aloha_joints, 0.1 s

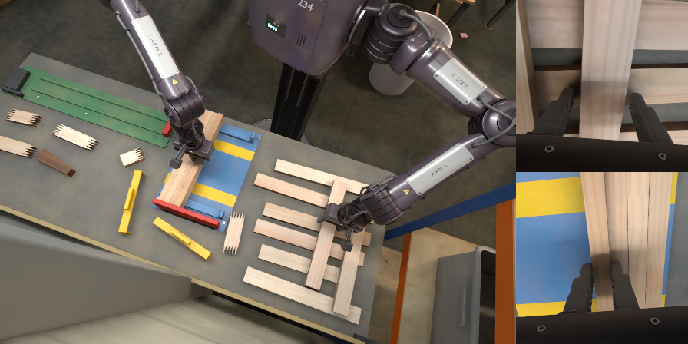R joints 99 18 -125 96 -57 6 -29, 458 -78 77, -1 0 -100, 27 -96 0, 18. L joints 82 81 -112 105 -57 -4 -54, 374 388 38, 3 -11 -99, 25 -96 12, 59. Torso joints 795. Base. Camera 699 261 933, -35 -17 -92, -57 82 6
[1.435, 1.418, -1.961, 1.840, -0.991, -0.062, -0.937, 0.54, 1.735, 0.322, -2.177, 1.675, -1.003, 0.106, -0.515, 0.17, 0.795, 0.000, 0.000, 0.000]

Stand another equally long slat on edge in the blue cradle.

[1.435, 1.417, -1.961, 1.839, -0.991, -0.060, -0.937, 0.18, 1.735, 0.321, -2.176, 1.672, -1.005, 0.109, -0.515, 0.26, 0.795, 0.000, 0.000, 0.000]
